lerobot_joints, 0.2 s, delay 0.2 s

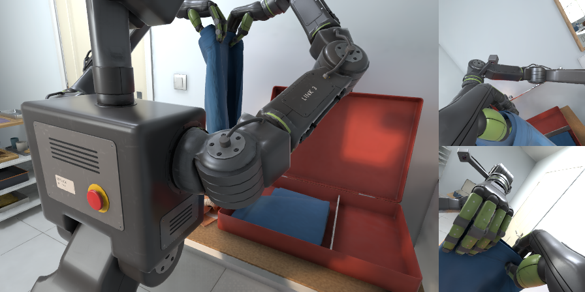R joints 118 22 -67 61 132 -77 -23, 473 4 545, -1 41 -91, 17 90 41, 0, tips 17 46 121, 22 62 126, 4 58 125, -12 54 122, -27 56 109. L joints 111 33 -54 90 127 -68 -4, 368 3 549, 0 -50 -86, -14 85 -50, 0, tips 14 -47 121, 21 -59 126, 4 -57 125, -13 -52 122, -27 -54 109. Torso joints 384. Base. Camera -284 -370 501, 84 44 -33, 48 -88 4
{"right_j1.pos": 117.6, "right_j2.pos": 22.1, "right_j3.pos": -67.4, "right_j4.pos": 60.6, "right_j5.pos": 131.8, "right_j6.pos": -76.9, "right_j7.pos": -22.9, "right_grip.pos": 0, "right_thumb_x.pos": 17.1, "right_thumb_y.pos": 46.3, "right_thumb_z.pos": 121.0, "right_index_x.pos": 22.2, "right_index_y.pos": 61.7, "right_index_z.pos": 125.8, "right_middle_x.pos": 3.5, "right_middle_y.pos": 58.3, "right_middle_z.pos": 124.6, "right_ring_x.pos": -12.4, "right_ring_y.pos": 54.5, "right_ring_z.pos": 121.6, "right_little_x.pos": -27.5, "right_little_y.pos": 55.7, "right_little_z.pos": 109.2, "left_j1.pos": 111.4, "left_j2.pos": 33.4, "left_j3.pos": -54.4, "left_j4.pos": 90.3, "left_j5.pos": 126.7, "left_j6.pos": -68.4, "left_j7.pos": -4.2, "left_grip.pos": 0, "left_thumb_x.pos": 14.0, "left_thumb_y.pos": -47.1, "left_thumb_z.pos": 121.3, "left_index_x.pos": 20.8, "left_index_y.pos": -58.9, "left_index_z.pos": 125.9, "left_middle_x.pos": 4.0, "left_middle_y.pos": -57.2, "left_middle_z.pos": 125.0, "left_ring_x.pos": -12.7, "left_ring_y.pos": -52.2, "left_ring_z.pos": 122.2, "left_little_x.pos": -27.3, "left_little_y.pos": -53.7, "left_little_z.pos": 109.3, "t1.pos": 384.4, "forward.pos": 0.0, "left.pos": 0.0, "turn_left.pos": 0.0}

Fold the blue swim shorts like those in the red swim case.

{"right_j1.pos": 117.6, "right_j2.pos": 22.1, "right_j3.pos": -67.4, "right_j4.pos": 60.5, "right_j5.pos": 131.8, "right_j6.pos": -77.0, "right_j7.pos": -22.9, "right_grip.pos": 0, "right_thumb_x.pos": 18.1, "right_thumb_y.pos": 64.8, "right_thumb_z.pos": 111.8, "right_index_x.pos": 20.3, "right_index_y.pos": 43.7, "right_index_z.pos": 118.7, "right_middle_x.pos": 4.1, "right_middle_y.pos": 51.8, "right_middle_z.pos": 121.6, "right_ring_x.pos": -12.3, "right_ring_y.pos": 54.7, "right_ring_z.pos": 121.2, "right_little_x.pos": -27.5, "right_little_y.pos": 55.7, "right_little_z.pos": 109.2, "left_j1.pos": 111.5, "left_j2.pos": 33.5, "left_j3.pos": -54.4, "left_j4.pos": 90.4, "left_j5.pos": 126.7, "left_j6.pos": -68.3, "left_j7.pos": -4.1, "left_grip.pos": 0, "left_thumb_x.pos": 18.0, "left_thumb_y.pos": -67.1, "left_thumb_z.pos": 111.2, "left_index_x.pos": 19.7, "left_index_y.pos": -41.0, "left_index_z.pos": 118.7, "left_middle_x.pos": 4.6, "left_middle_y.pos": -49.4, "left_middle_z.pos": 121.5, "left_ring_x.pos": -12.6, "left_ring_y.pos": -51.6, "left_ring_z.pos": 122.0, "left_little_x.pos": -27.1, "left_little_y.pos": -53.3, "left_little_z.pos": 109.2, "t1.pos": 384.4, "forward.pos": -0.1, "left.pos": 0.1, "turn_left.pos": 0.0}
